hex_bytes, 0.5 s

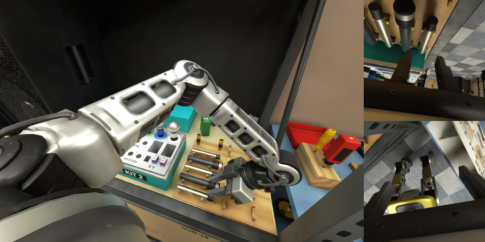R 276 177 -17, 0 100 0, 73 0 -68, 110. L 99 424 240, -61 76 22, -34 0 -94, 38. Base. Head 43 35. Camera 1344, 0 58 81, 100 0 0

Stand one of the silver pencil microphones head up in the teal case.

80080080080080080000086D816871800800800A76800800800800800
